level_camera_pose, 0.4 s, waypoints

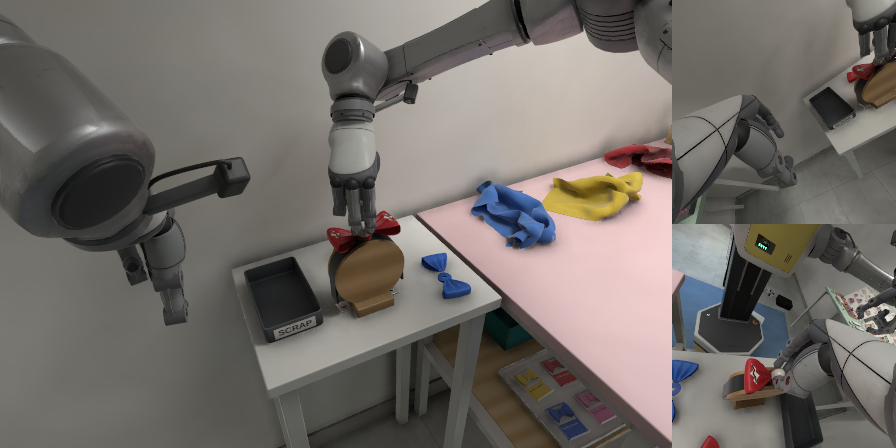R 17 351 524, 0 100 1, -13 1 -99, 11, tips 16 36 135, 26 62 136, 7 64 136, -11 43 71. L -183 282 307, 0 100 0, 41 0 -91, 19, tips 16 -26 123, 17 -76 123, 7 -47 80, -11 -43 72. Base. Camera 520, -4 56 83, 100 7 0
R504588381500600501487501401011t500500500i500500500m500500500r500500500 L454571327500600500541500409019t500500500i500500500m500500500r500500500 B500500500

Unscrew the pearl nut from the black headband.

R504588381500600500506500400000t502514496i499493498m499492497r500500498
